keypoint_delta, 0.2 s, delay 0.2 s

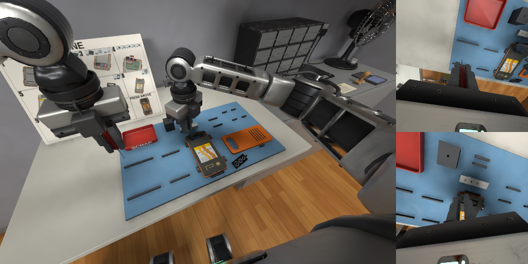R -38 347 335, 0 100 0, 60 0 80, 11. L -182 250 191, 0 100 0, 91 0 41, 12. Base. Head -15 47. Camera 406, 0 74 68, 100 0 0

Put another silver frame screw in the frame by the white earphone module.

R506492526517501493482501506 L500500500489500495511500505 B500500500 E499500
